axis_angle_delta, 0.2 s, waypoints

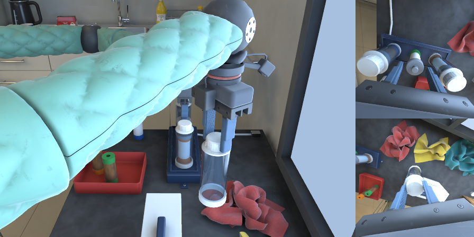R 862 -208 1107, 0 0 -100, 46 -89 0, 41. L 848 194 942, 0 0 -100, -10 -100 0, 60. Camera 743 -679 1416, 8 87 -48, 100 -9 0

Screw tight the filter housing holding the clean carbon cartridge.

right position: -0.5 5.0 1.0; rotation: 0.06 0.12 -0.99 1.3; gripper: 3.1
left position: 0.0 0.0 3.0; rotation: 0.57 -0.75 0.34 0.3
